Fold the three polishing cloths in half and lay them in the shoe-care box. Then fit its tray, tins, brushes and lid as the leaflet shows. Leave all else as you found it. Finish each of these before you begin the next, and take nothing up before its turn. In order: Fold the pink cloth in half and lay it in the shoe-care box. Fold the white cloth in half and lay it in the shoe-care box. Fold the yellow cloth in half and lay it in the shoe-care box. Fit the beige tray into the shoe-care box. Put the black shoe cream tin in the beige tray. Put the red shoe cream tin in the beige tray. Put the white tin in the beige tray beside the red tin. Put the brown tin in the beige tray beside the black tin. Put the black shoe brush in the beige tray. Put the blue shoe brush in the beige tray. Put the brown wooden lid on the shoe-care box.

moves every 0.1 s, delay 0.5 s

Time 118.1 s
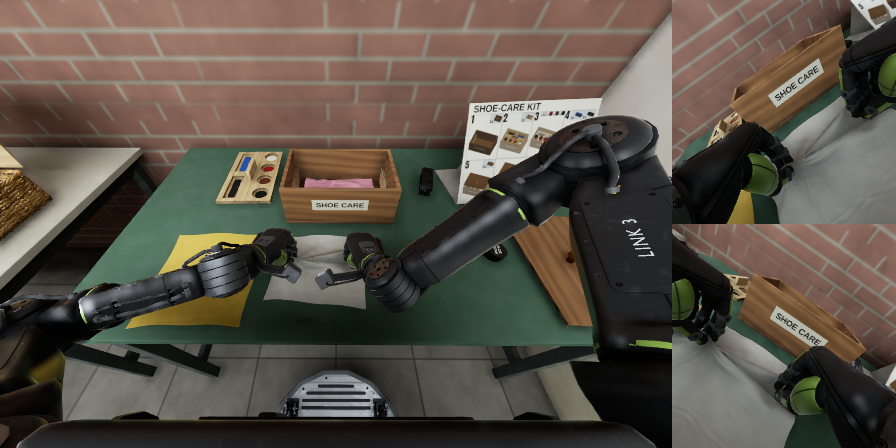C549 R508621327484596523493476597000t515543623i521555626m504553625r487555622l472557610e579541310 L472621327517597518483520404000t516459623i521445625m504446625r488450621l473448609e386590274 E500549

hold
R500499499l500501500
hold
hold
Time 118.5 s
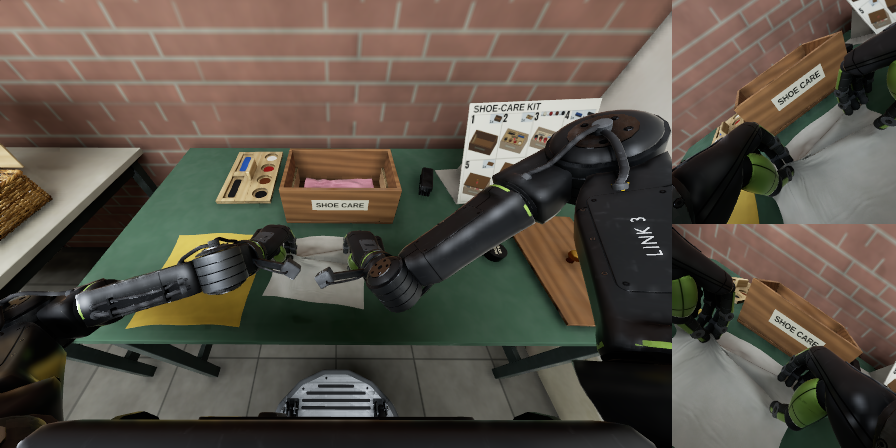C549 R508619326484596523493476597034t515522624i521571625m504571625r487568622l473574610e579539310 L472618327517597518483521404000t516459623i521445625m504446625r488450621l473448609e386589275 E500549

R500500499
R499501500499500501500t500501500m500499500l500499500
R498502500497499502500
R497503500496499502500
R497504500496500502500i500499500
R496504500496500502500i500500501r500499500
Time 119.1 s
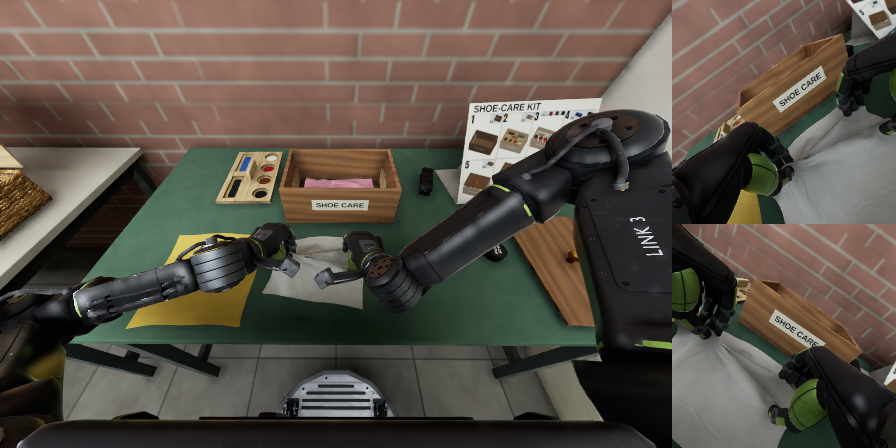C549 R508619326484596523493476597040t515519624i521574625m504575626r487575621l472577609e579539310 L472617327517597518483520404000t516459623i521445625m504446625r488450621l473448609e386588276 E500549

R496504500496499502500i500499500
R497504501496499502500m500499500l500499500
R498506500497499502500t500501500
R498507500497500501500i500499500r500499500
